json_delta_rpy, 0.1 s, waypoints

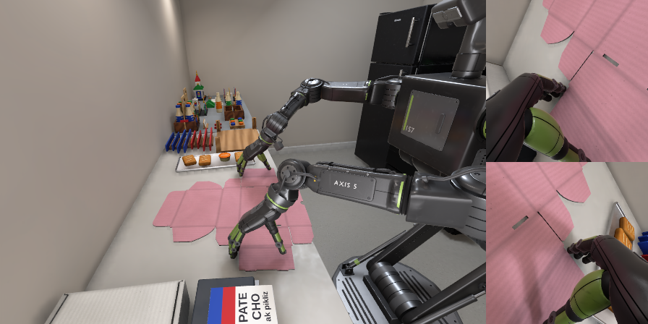R 587 -221 859, -11 -24 -97, 99 0 -11, 96, tips 15 -12 123, 22 107 124, 5 108 125, -13 107 122, -28 104 102. L 634 195 859, -5 24 -97, -96 27 11, 96, tips 15 12 123, 21 -107 124, 4 -107 125, -13 -107 122, -28 -104 102. Base. Camera 687 616 1312, -6 -90 -44, -99 9 -5

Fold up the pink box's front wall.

{"right": {"position": {"x": -8.8, "y": 0.6, "z": -0.5}, "rotation": {"roll": 0.1, "pitch": 1.0, "yaw": 8.2}, "thumb": {"thumb_x": -0.1, "thumb_y": 0.0, "thumb_z": 0.0}, "index": {"index_x": -0.3, "index_y": -3.6, "index_z": 1.2}, "middle": {"middle_x": 0.4, "middle_y": -2.2, "middle_z": 0.4}}, "left": {"position": {"x": -56.1, "y": 5.0, "z": -1.8}, "rotation": {"roll": 0.3, "pitch": 0.4, "yaw": 6.9}, "index": {"index_x": 0.2, "index_y": 1.2, "index_z": 0.4}, "middle": {"middle_x": 0.4, "middle_y": 2.5, "middle_z": 0.3}}, "base": {"forward": -0.1, "left": -0.5, "turn_left": 0.0}}
